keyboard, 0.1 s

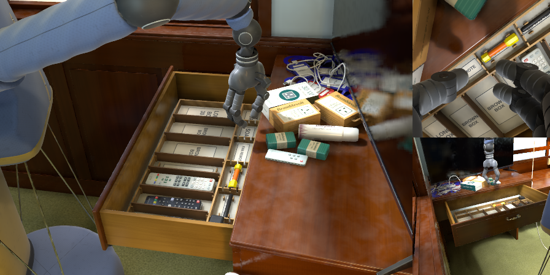R 60 912 1288, -2 100 -2, -80 -3 -60, 30, tips 0 -27 177, 15 26 179, -15 26 178. Base. Camera 1823, -4 61 79, 100 7 0

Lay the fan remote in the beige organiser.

> d14 r6 s18 q4 x1
